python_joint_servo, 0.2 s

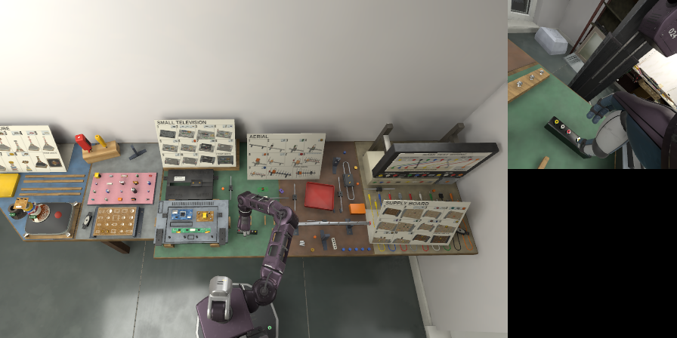R joints 90 43 -122 83 127 -80 -130, 409 -215 847, 0 0 -100, -92 40 0, 34, tips 13 16 104, 20 62 105, 5 63 106, -8 34 56, -18 33 50. Torso joints 665. Base. Camera -11 -77 2472, 40 -16 -90, -34 -94 1
arm.servo_j([1.573, 0.759, -2.132, 1.452, 2.218, -1.390, -2.269])
arm.gripper.move(0.034)
arm.move_thumb(0.013, 0.016, 0.104)
arm.move_index(0.020, 0.062, 0.105)
arm.move_middle(0.005, 0.063, 0.106)
arm.move_ring(-0.008, 0.034, 0.056)
arm.move_little(-0.018, 0.033, 0.050)
torso.move(0.665)
base.move(0.000, 0.000, 0.000)

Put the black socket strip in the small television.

arm.servo_j([1.563, 0.754, -2.131, 1.442, 2.217, -1.387, -2.274])
base.move(0.000, 0.000, 0.001)
